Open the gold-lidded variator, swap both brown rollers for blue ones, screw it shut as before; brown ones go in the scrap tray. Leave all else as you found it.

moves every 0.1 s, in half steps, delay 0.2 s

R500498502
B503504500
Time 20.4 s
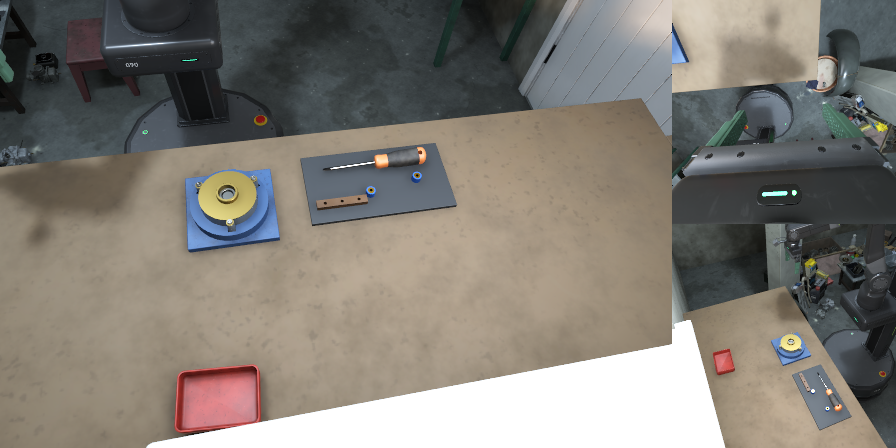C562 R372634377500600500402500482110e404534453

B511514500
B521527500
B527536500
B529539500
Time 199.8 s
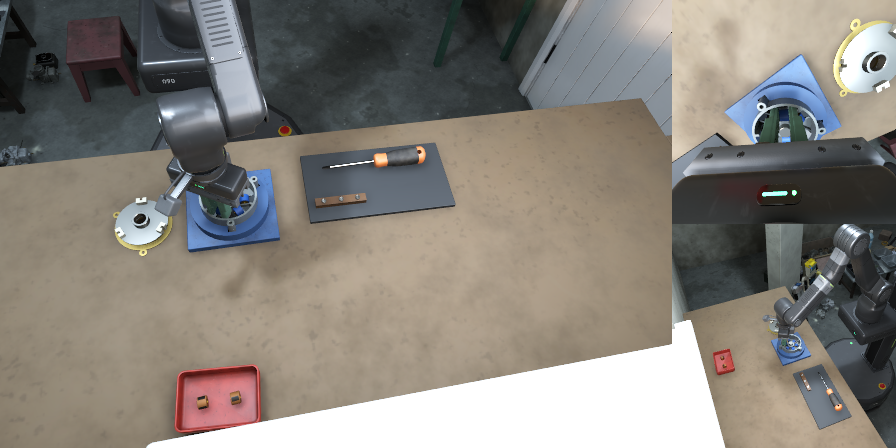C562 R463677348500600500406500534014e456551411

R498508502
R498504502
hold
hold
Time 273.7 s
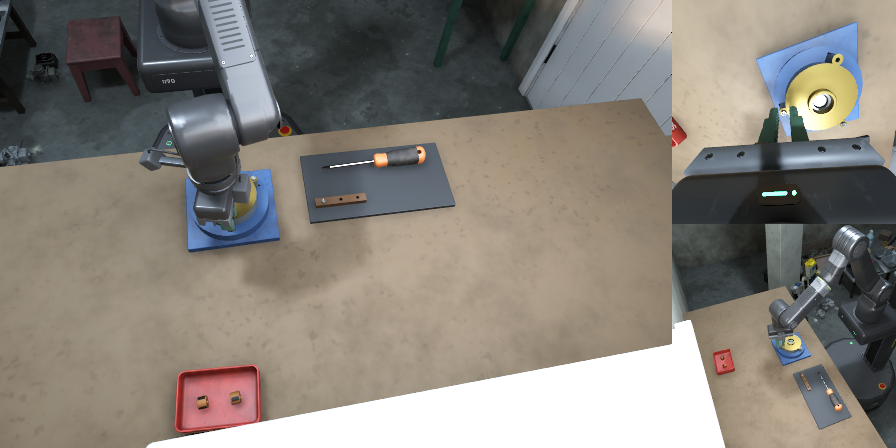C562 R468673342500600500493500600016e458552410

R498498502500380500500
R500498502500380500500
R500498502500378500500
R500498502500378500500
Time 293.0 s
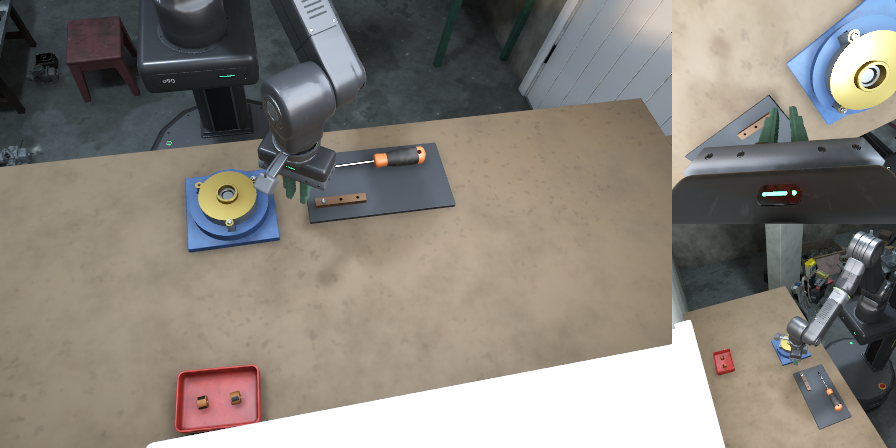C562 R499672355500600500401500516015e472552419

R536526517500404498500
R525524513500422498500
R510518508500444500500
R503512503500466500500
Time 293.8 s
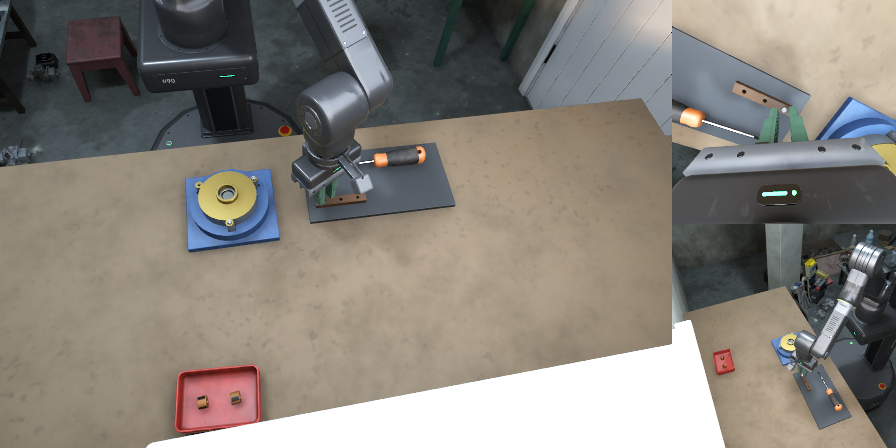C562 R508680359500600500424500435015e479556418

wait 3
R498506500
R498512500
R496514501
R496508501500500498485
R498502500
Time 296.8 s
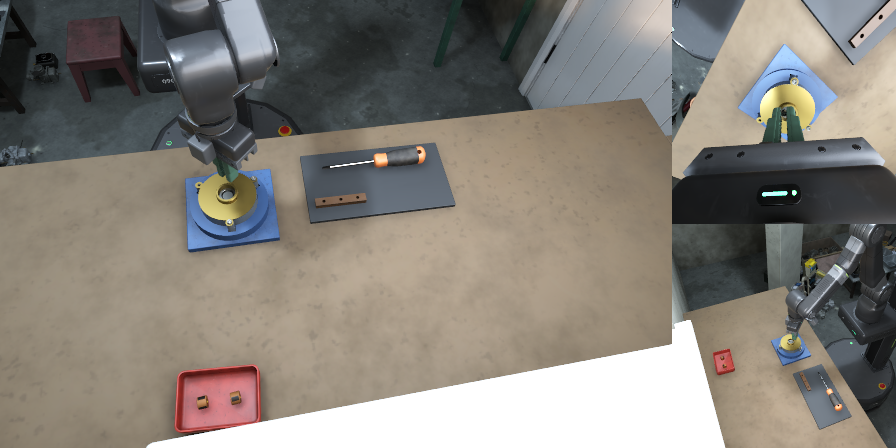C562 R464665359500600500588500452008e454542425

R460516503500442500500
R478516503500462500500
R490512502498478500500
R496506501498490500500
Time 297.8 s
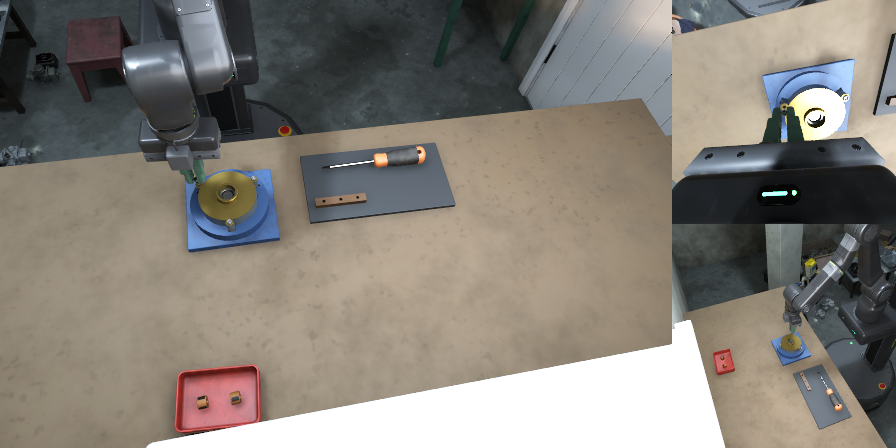C562 R452669360500600500600500510008e449543423

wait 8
R500502502
R501506504
R501510504
R498510502
R498510502
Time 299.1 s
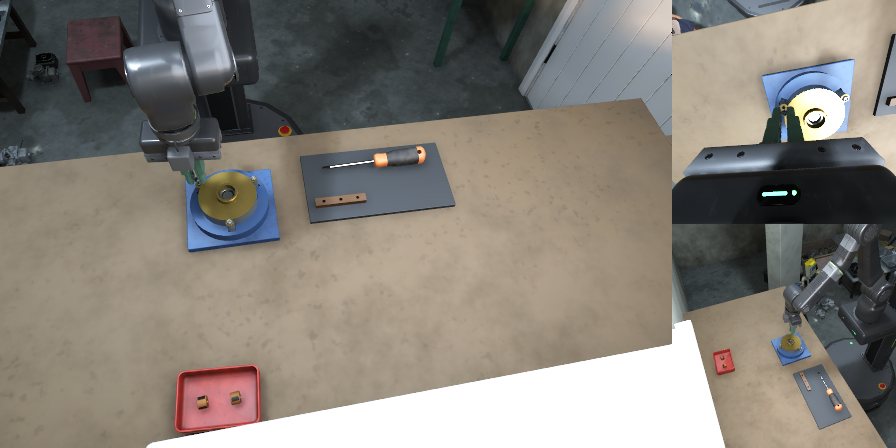C562 R452670360500600500600500510008e449543422

R498510502
R500508502
hold
R500500502
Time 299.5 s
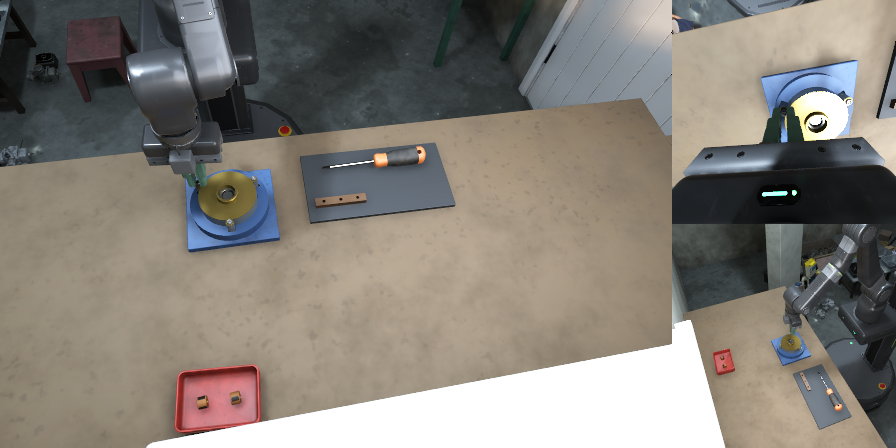C562 R452672360500600500600500510008e449544421

hold
hold
R500500502500550500500
R500500502500600500500
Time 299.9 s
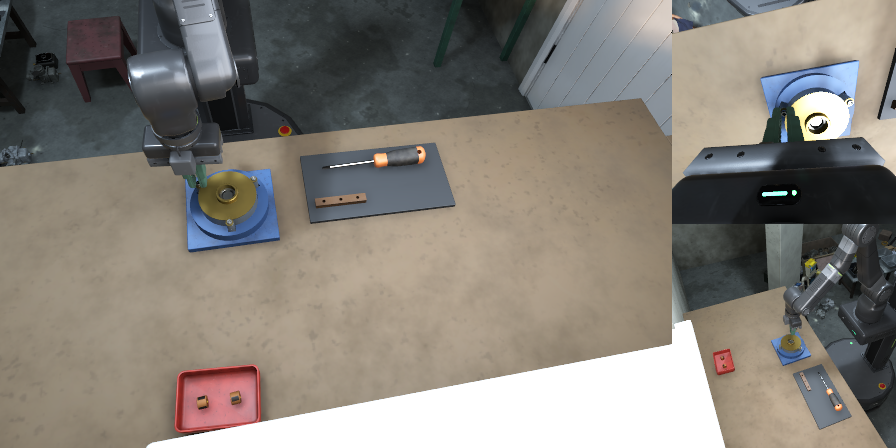C562 R452673360500600500600500510008e449544420

R500500502500618500500
R500500502500620500500
R498500502500620500500
R498500502500620500500
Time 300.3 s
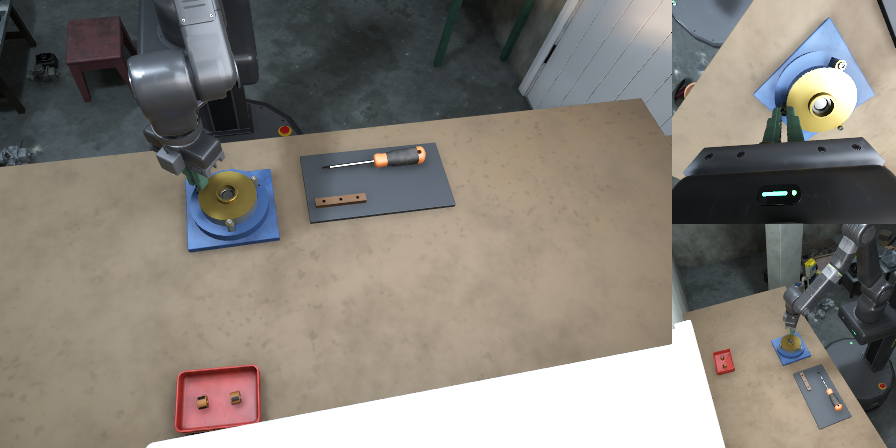C562 R452673360500600500583500444008e450544420

R498500502500620500500
R498500502500622500500
R498500502500622500500
R498500502500620500500
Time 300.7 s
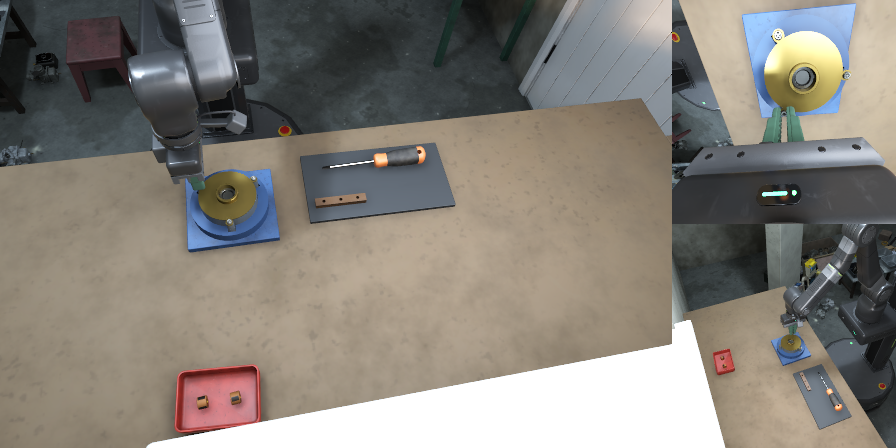C562 R452673360500600500508500400008e450544420

R498500502500620500500
R498500502500620500500
R498500502500620500500
R499500504500622500500
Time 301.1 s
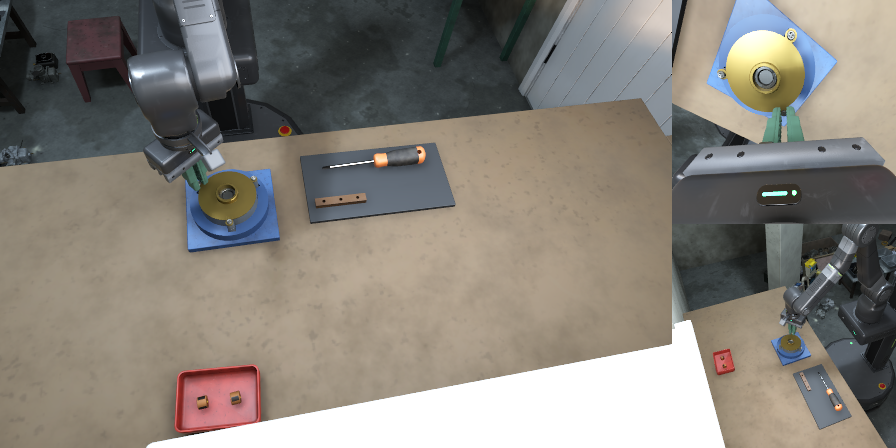C562 R452673360500600500427500432008e450544420

R501500504500622500500
R501500504500620500500
R500500502500620498500
R500500502500620498500
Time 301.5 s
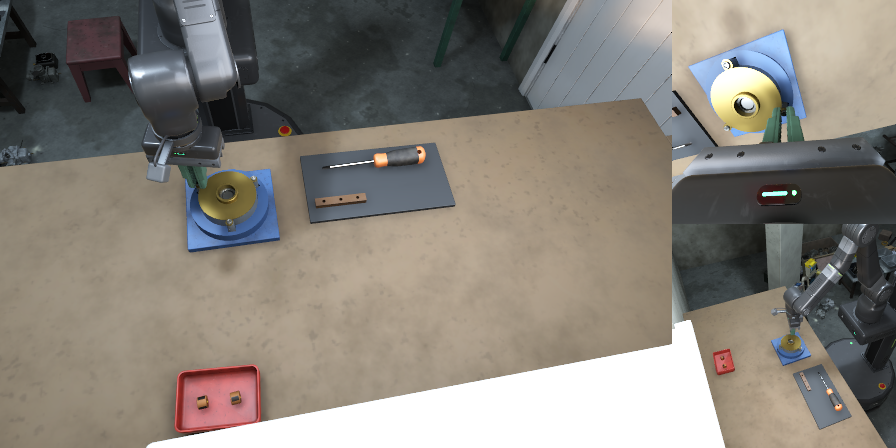C562 R452673360500600500401500515008e450544420

R500500502500620500500
R500500502500620500500
R500500502500622498500
R500500502500622498500
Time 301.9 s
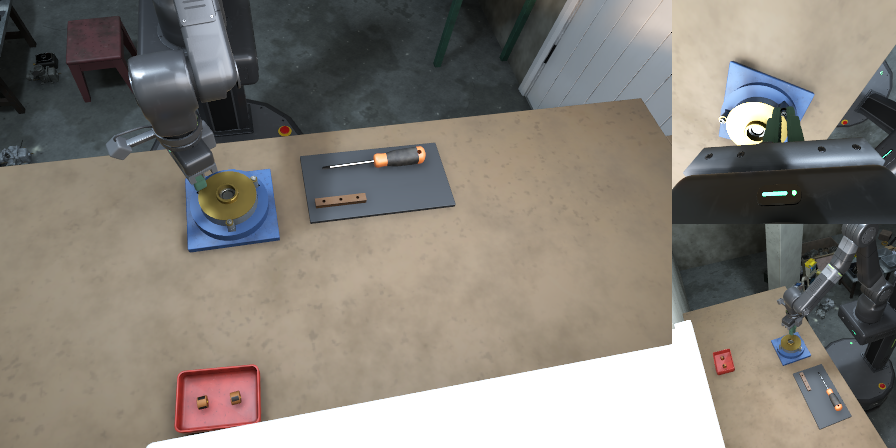C562 R452673360499600500450500586008e450544420

R500500502500620500500
R500500502500620500500
R500500502500622500500
R500500502500614500510
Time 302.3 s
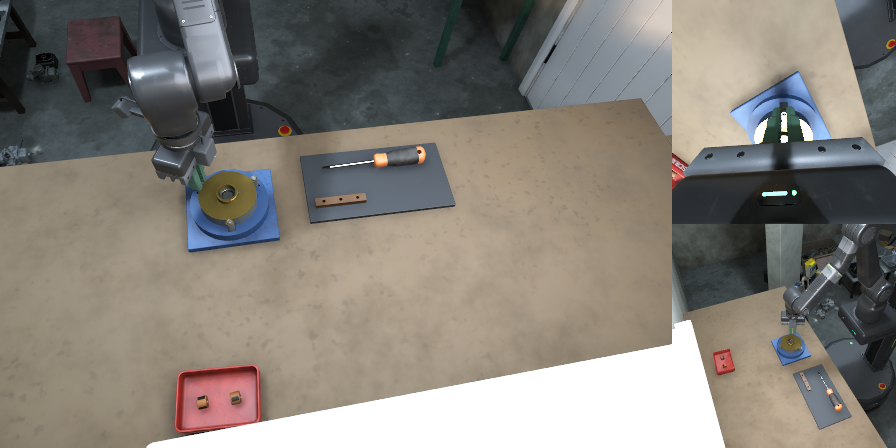C562 R452673360500600500536500593008e450544420

R500500502498570500508
R500500502498526500500
hold
hold
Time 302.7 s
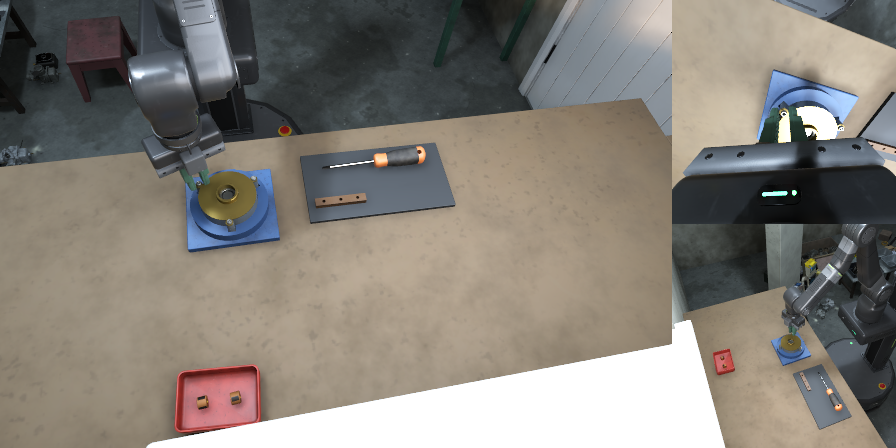C562 R452673360500600500586500552018e450544420

hold
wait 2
R500498502500450500500
R500498502500400500500
R498498500500380500500
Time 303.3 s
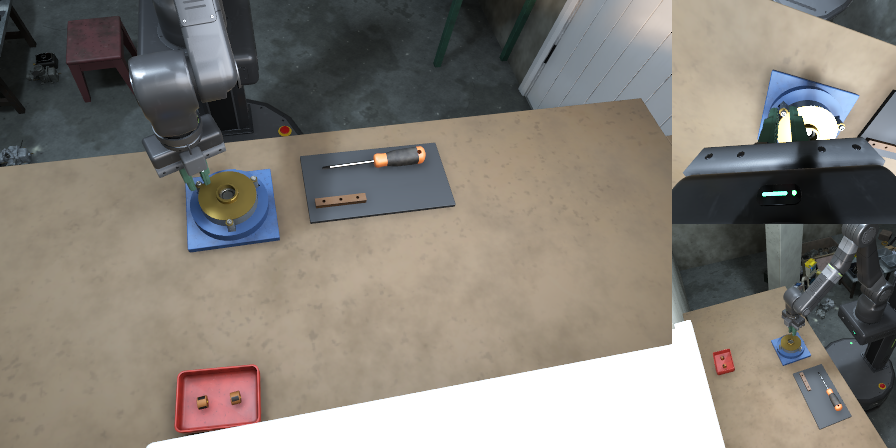C562 R452673360500600500584500555016e450544420

R498498500500378500500
R498500502500380500500
R500500502500380500500
R500498502500380500500
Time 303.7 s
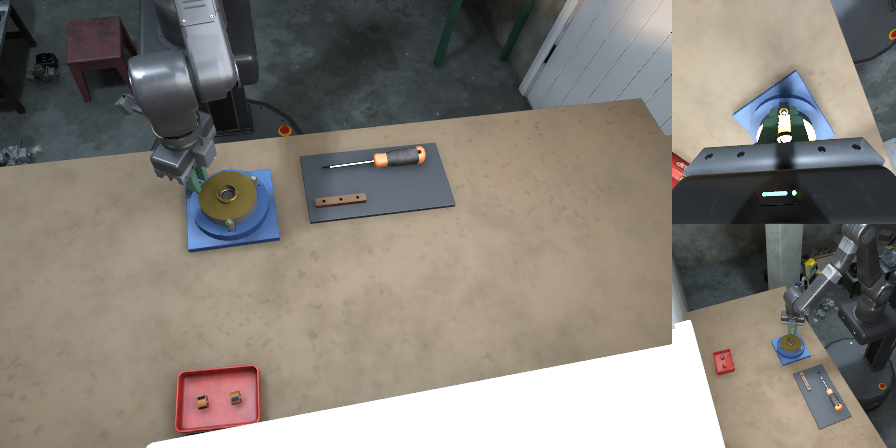C562 R452673360500600500522500598016e450544420

R500498502500378500500
R498498502500378500500
R498500502500380500500
R498500500500380500500
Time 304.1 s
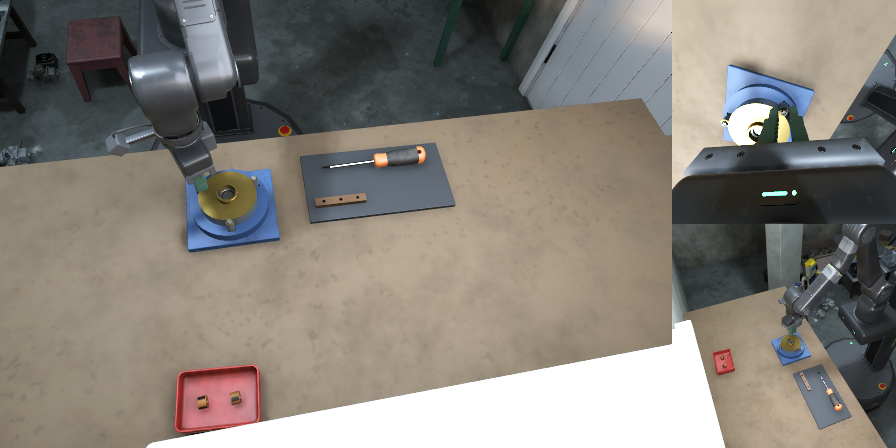C562 R452673360500600500437500578016e450544420

R500498500500380500500
R500498502500380500500
R498498502500378500500
R498500502500378500500
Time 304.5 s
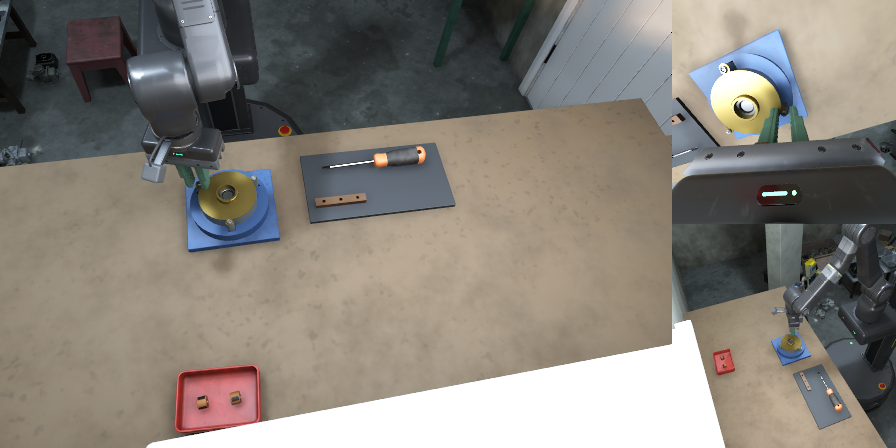C562 R452673360500600500400500500016e449544420

R498500502500380500500
R500498502498380500500
R500498502498380500500
R500498502500380500500
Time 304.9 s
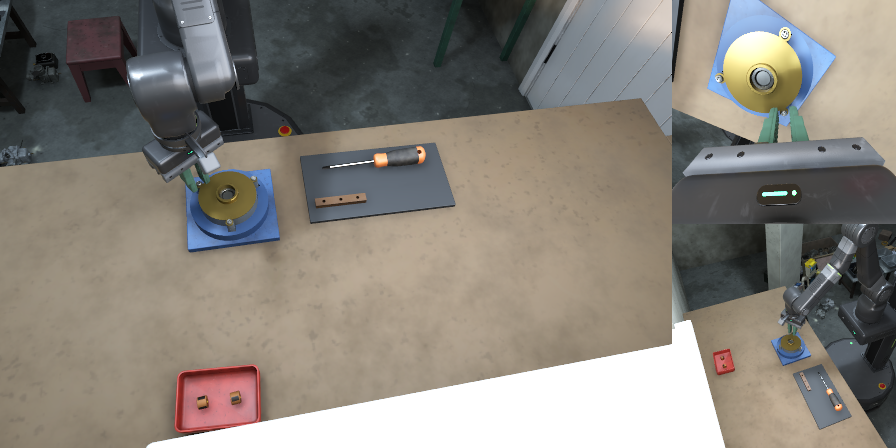C562 R452673360500600500438501422016e449544420

R498500500500378500500
R498500500498378500500
R498498502498380500500
R500498502500380500500
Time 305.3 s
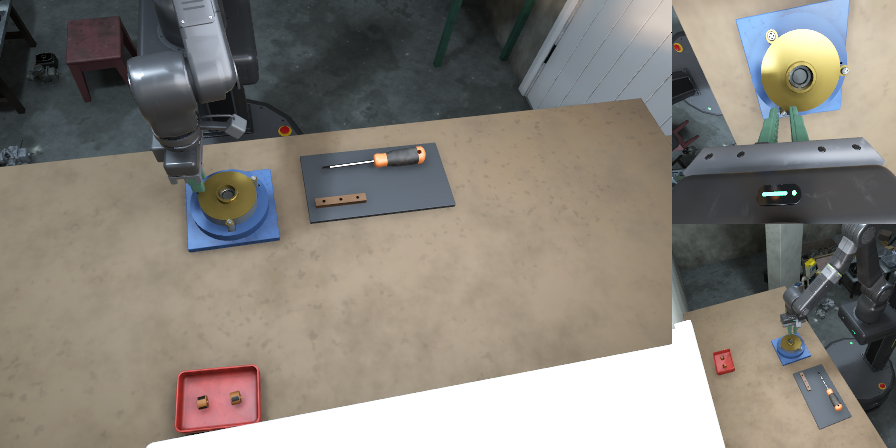C562 R452673360500600500534500406016e450544420

R500498502500380500500
R500498502500380500500
R498498502500388500485
R498500502500428500500
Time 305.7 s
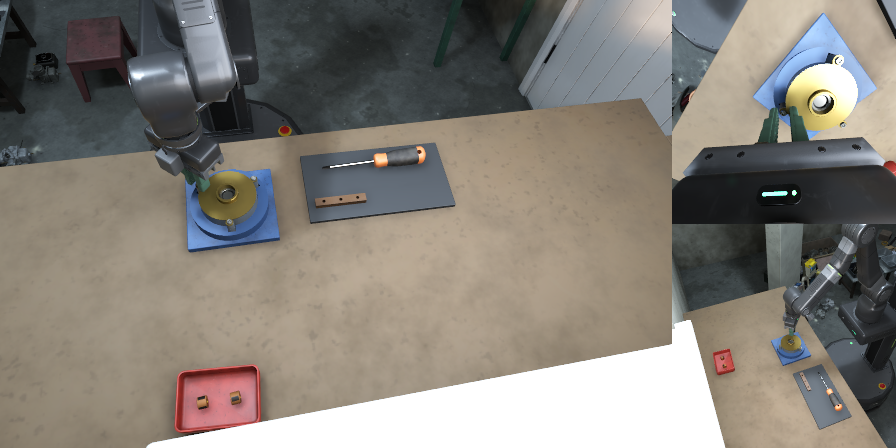C562 R452673360500600500590500457016e450544420

hold
hold
hold
hold
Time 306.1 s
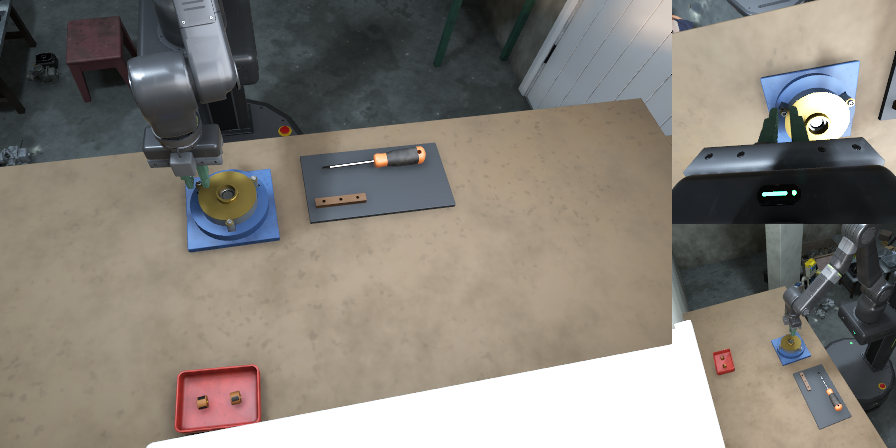C562 R452673360500600500600500510016e450544420

hold
hold
R500498500500508500500
R500498500500548500500
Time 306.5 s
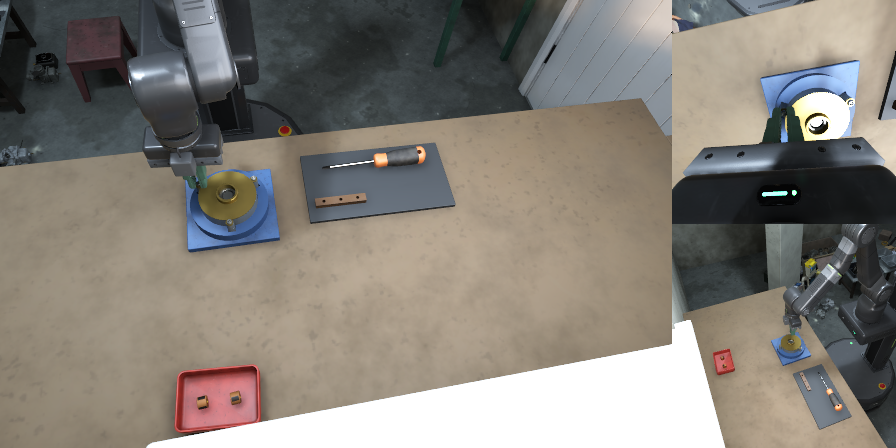C562 R452673360500600500600500509008e450544420

R500498502498594500500
R500498502498616500500
R500498502500620500500
R498498502500620500500
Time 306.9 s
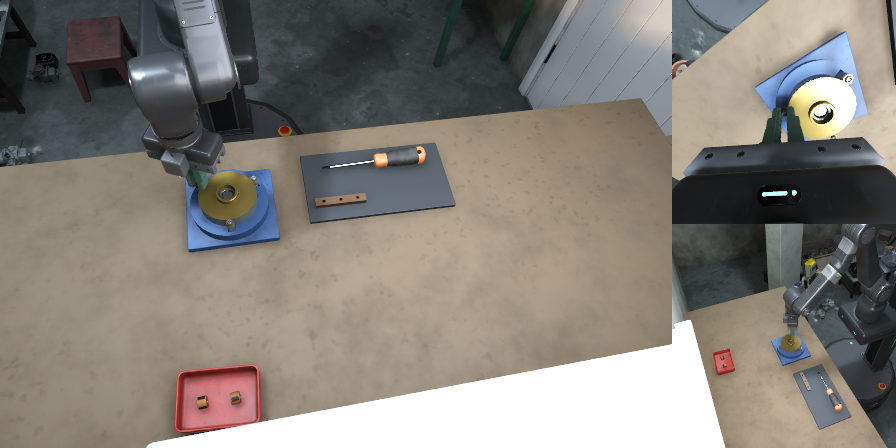C562 R452673360500600500593500464008e450544420

R498498502500620500500
R498498502500622500500
R500498502500622500500
R500498502500620500500
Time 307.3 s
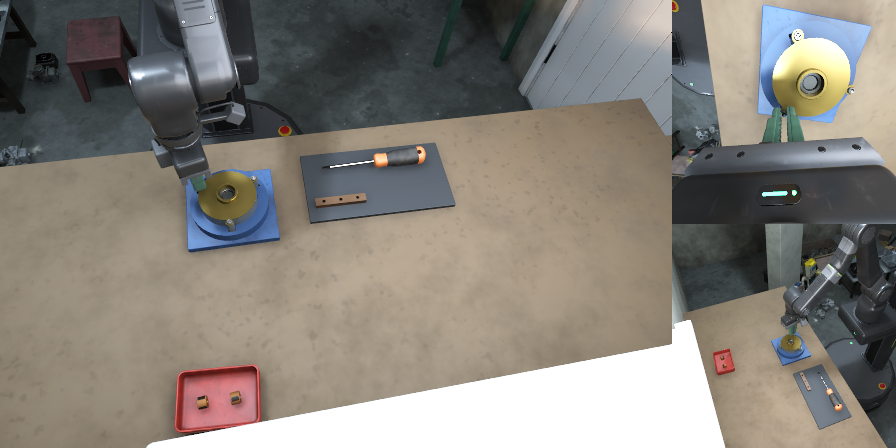C562 R452673360500600500530500405008e450544420

R500498502500620500500
R498498502500620500500
R498498502500620500500
R498498502500622500500
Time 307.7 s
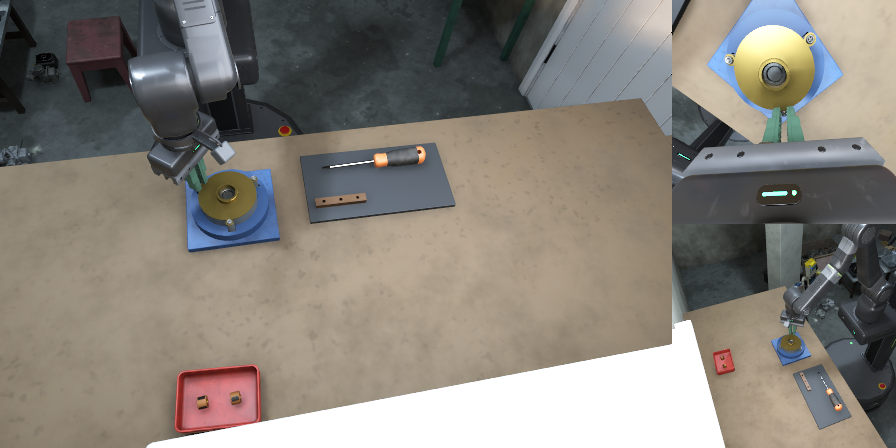C562 R452673360500600500435500424008e450544420

R500498502500622500500
R500498502500620500500
R500498502500620500500
R500498502500622498500
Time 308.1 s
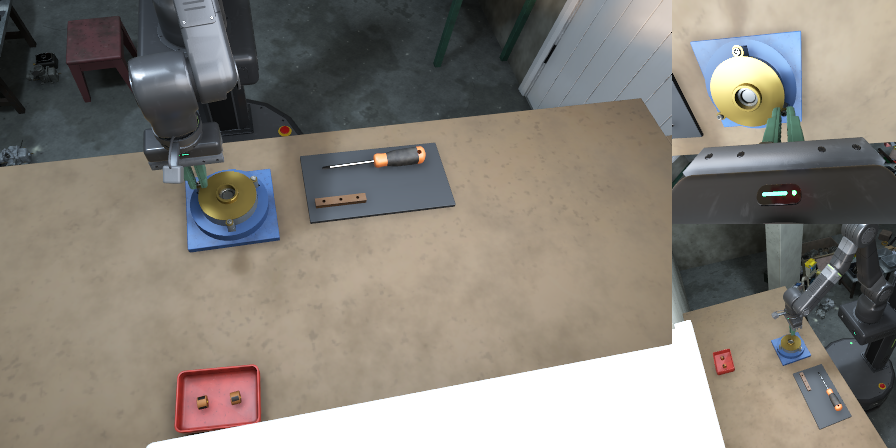C562 R452673360500600500400500493008e450544420

R500498502500622498500
R500498502500620500500
R500498502500620500500
R498498502500620500500
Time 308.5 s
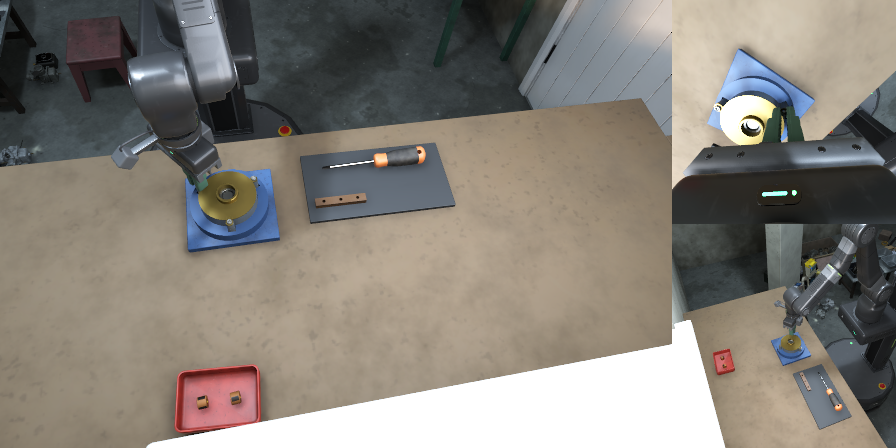C562 R452673360500600500432500574008e450544420

R498498502500620500500
R500498502500622500500
R500498502500622500500
R500498502500620500500
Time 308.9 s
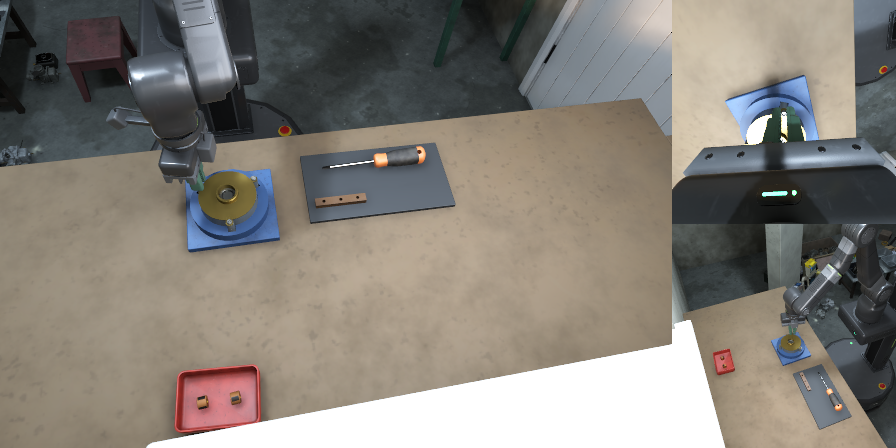C562 R452673360500600500515500599008e450544420

R500498502500612500510
R500498502500570500507
R500498502500526500500
hold
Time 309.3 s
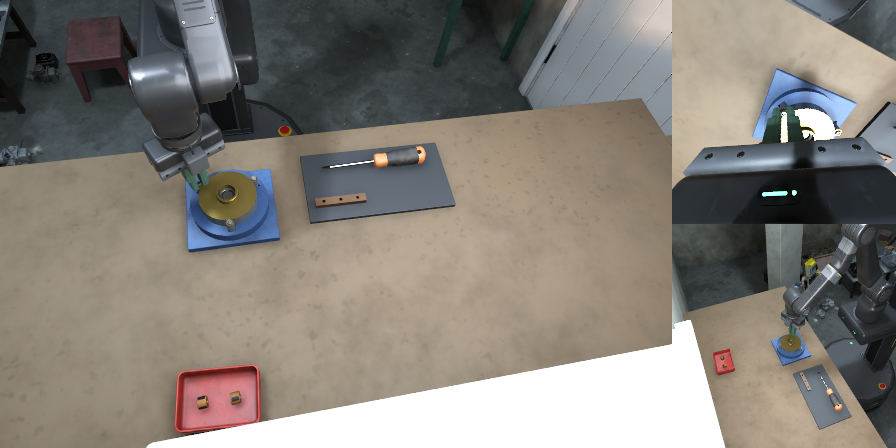C562 R452673360500600500583500556008e450544420

hold
hold
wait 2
R498500500498450500500
R498500500498400500500
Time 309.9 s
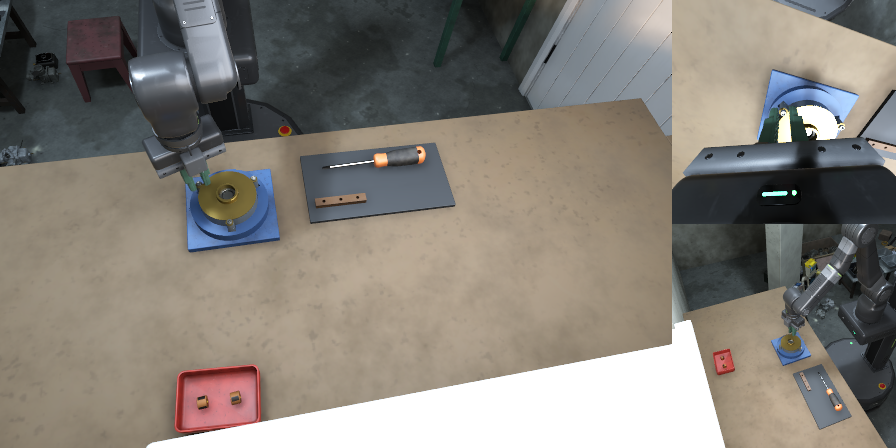C562 R453673360500600500586500552015e450544420

R498498502500382500500
R498498502500380500500
R500498502500378500500
R500498502500378500500
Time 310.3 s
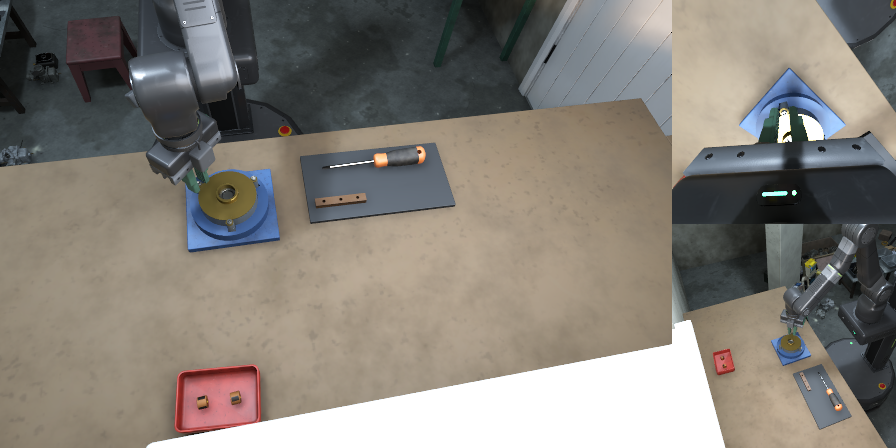C562 R452673360500600500544500590015e450544420

R500498502500380500500
R498500502500380500500
R498500502500380500500
R498498502500380500500
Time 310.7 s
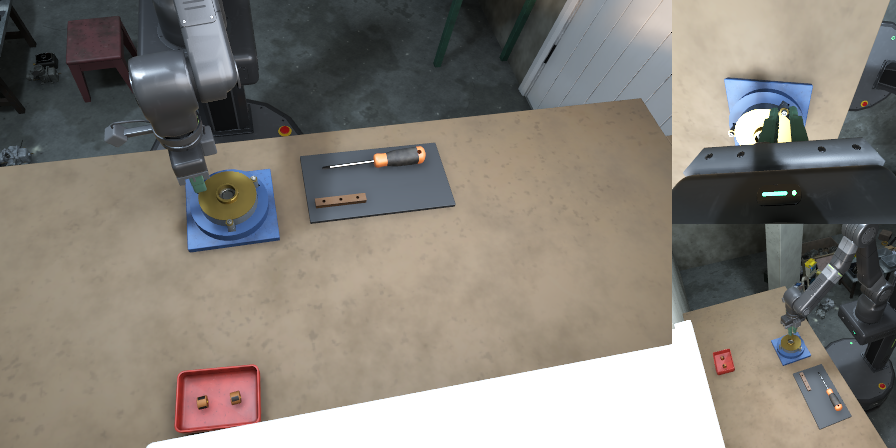C562 R452673360500600500447500585015e450544420

R500498502500380500500
R500498500500378500500
R498498500500378500500
R498498502500380500500
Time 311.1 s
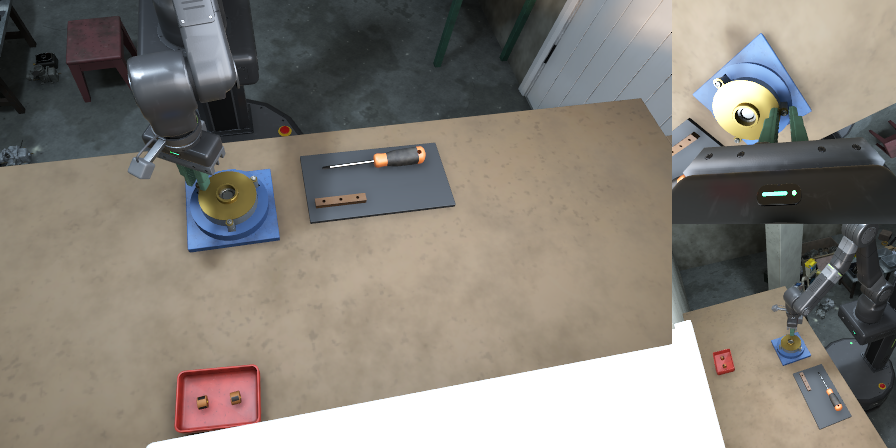C562 R452673360500600500401500511015e450544420

R498500502500380500500
R500500502498380500500
R500498502498380500500
R498498502500378502500
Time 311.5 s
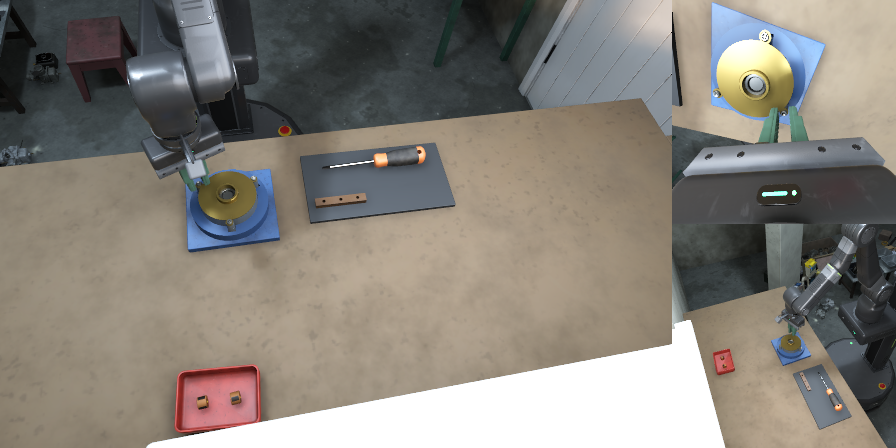C562 R452673360501600500422501437015e449544420

R498498502500378502500
R500500502500380500500
R500498502500380498500
R498498500500380500500
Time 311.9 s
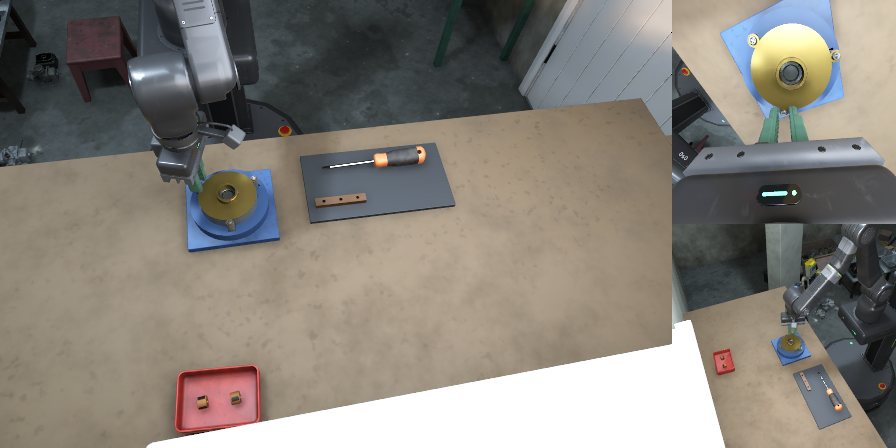C562 R452673360500600500501500400015e450544420

R498498500498380500500
R500500502500378500500
R500500502500378500500
R500498502500388500485
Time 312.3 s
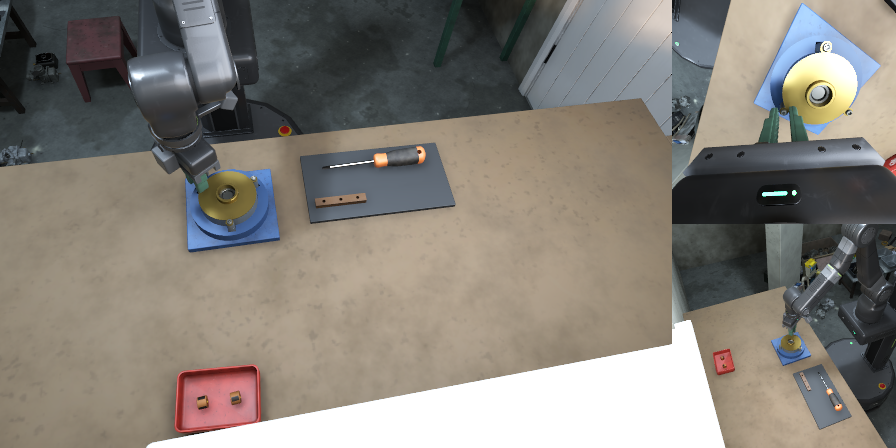C562 R452673360500600500578500438015e450544420

R498498502500430500500
R498498502500474498500
hold
R498500502500508500500
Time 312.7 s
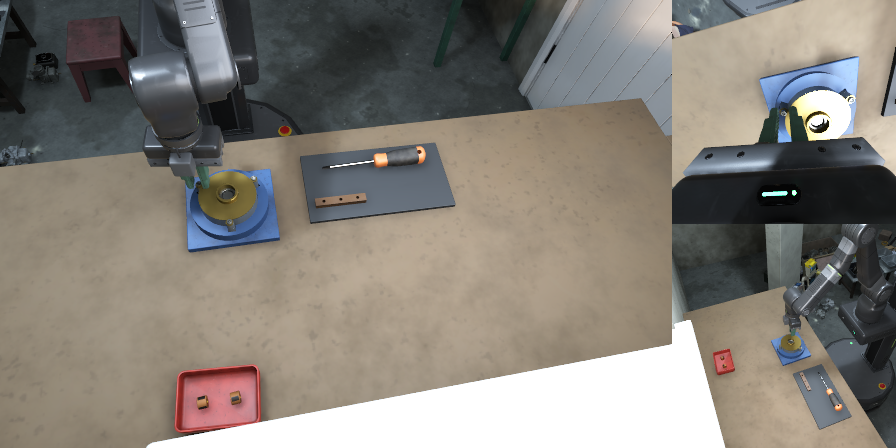C562 R452673360500600500600500508009e450544420

R498500502500550500500
R498500502500596500500
R500500502500618500500
R500500502500620500500
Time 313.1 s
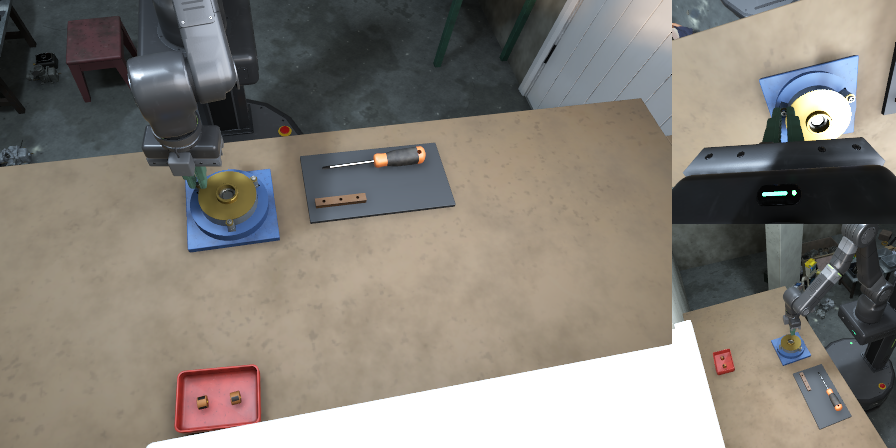C562 R452673360500600500600500495008e449544420

R500500502500620500500
R500500502500620500500
R500500502500620500500
R500500502500620500500
